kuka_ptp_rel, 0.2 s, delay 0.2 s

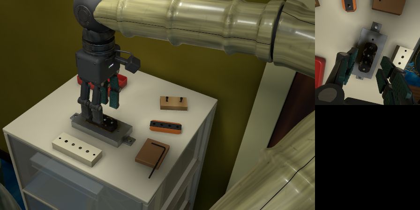R joints 126 28 80 122 -58 -80 -2, 498 41 951, -1 1 -100, -100 -1 1, 52. Torso joints 417. Camera 15 -325 1446, 71 33 -63, 47 -88 7

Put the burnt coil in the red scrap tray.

PTP_REL {A1 -0.51, A2 -0.51, A3 -1.22, A4 0.63, A5 -1.05, A6 1.04, A7 0.51}
